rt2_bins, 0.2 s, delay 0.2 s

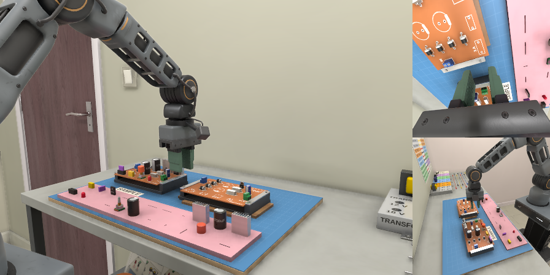R 539 -85 101, 0 -1 -100, -95 31 0, 26. Base. Camera -141 -496 306, 88 44 -17, 44 -90 -1

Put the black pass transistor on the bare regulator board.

0 118 152 128 128 128 192 185 128 128 128
